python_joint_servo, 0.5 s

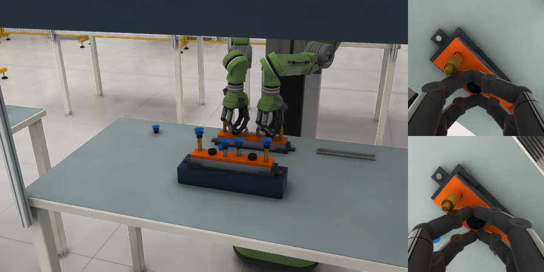R joints -11 -7 36 78 129 136 5, 470 -123 65, 0 0 -100, -71 71 0, 0, tips 19 -11 145, 18 4 145, -18 7 146, -18 -6 143. L joints -26 -5 49 58 136 126 -64, 469 7 66, 0 0 -100, 70 -71 0, 0, tips 19 0 142, 18 -5 147, -18 -2 143, -18 5 146. Torso joints 823. Base. Camera 1905 266 726, -85 -31 -42, -33 94 -3
right.servo_j([-0.192, -0.119, 0.624, 1.363, 2.244, 2.379, 0.084])
right.gripper.move(0.000)
right.move_thumb(0.019, -0.011, 0.145)
right.move_index(0.018, 0.004, 0.145)
right.move_middle(-0.018, 0.007, 0.146)
right.move_ring(-0.018, -0.006, 0.143)
left.servo_j([-0.453, -0.095, 0.851, 1.011, 2.365, 2.205, -1.117])
left.gripper.move(0.000)
left.move_thumb(0.019, 0.000, 0.142)
left.move_index(0.018, -0.005, 0.147)
left.move_middle(-0.018, -0.002, 0.143)
left.move_ring(-0.018, 0.005, 0.146)
torso.move(0.823)
base.move(0.000, 0.000, 0.000)

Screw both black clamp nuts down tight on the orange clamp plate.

right.servo_j([-0.191, -0.124, 0.633, 1.368, 2.234, 2.394, 0.080])
right.move_thumb(0.019, 0.014, 0.129)
right.move_index(0.018, -0.028, 0.120)
right.move_middle(-0.018, -0.027, 0.120)
right.move_ring(-0.018, 0.024, 0.120)
left.servo_j([-0.454, -0.101, 0.862, 1.014, 2.357, 2.216, -1.124])
left.move_thumb(0.019, -0.022, 0.126)
left.move_index(0.018, 0.039, 0.110)
left.move_middle(-0.018, 0.034, 0.114)
left.move_ring(-0.018, -0.037, 0.112)
